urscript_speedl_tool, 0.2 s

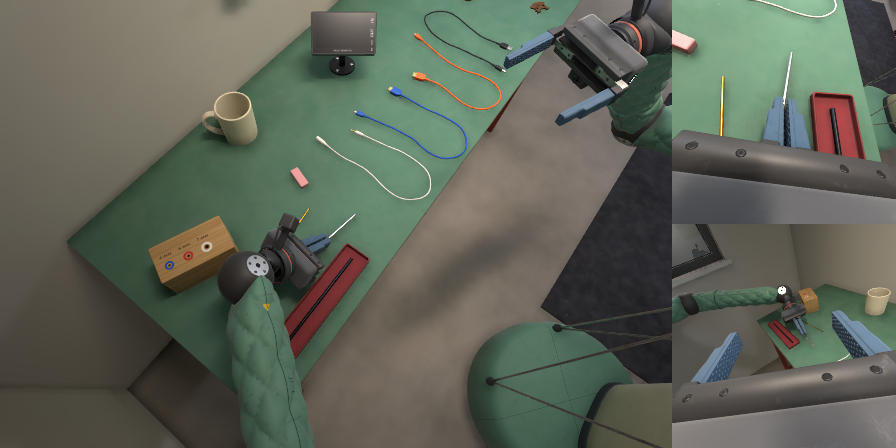R 296 412 401, -89 19 -43, -43 3 90, 110. L -19 717 279, 56 62 55, 70 0 -72, 4. Camera 737, 1 91 41, 100 -1 0

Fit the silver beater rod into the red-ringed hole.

speedl(in_tool([-0.001, 0.001, 0.001, 0.00, 0.00, 0.00]), a=5) # right
rq_move(0) # right
speedl(in_tool([0.090, -0.010, -0.079, 0.18, -0.13, 0.15]), a=5) # left
rq_move(255) # left
